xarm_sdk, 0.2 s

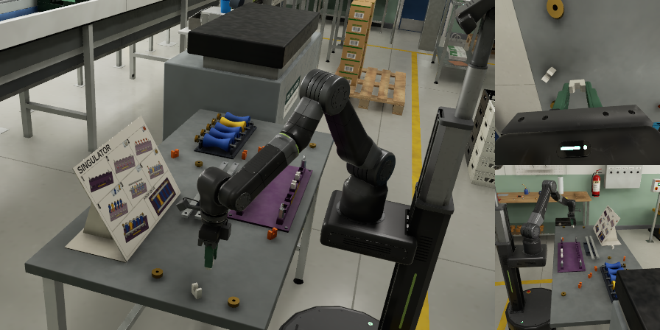R 423 500 74, 0 0 -100, 6 -100 0, 29. Base. Camera 93 1577 916, 21 -87 -44, -96 -27 9
arm.set_servo_cartesian([422.6, 500.4, 74.1, -179.9, 0.1, 3.7])
arm.set_gripper_position(227)
base.move(0.0, 0.0, 0.0)

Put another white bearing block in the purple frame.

arm.set_servo_cartesian([417.8, 480.9, 115.1, -180.5, 0.2, 3.2])
arm.set_gripper_position(2)
base.move(0.1, 0.2, 0.0)
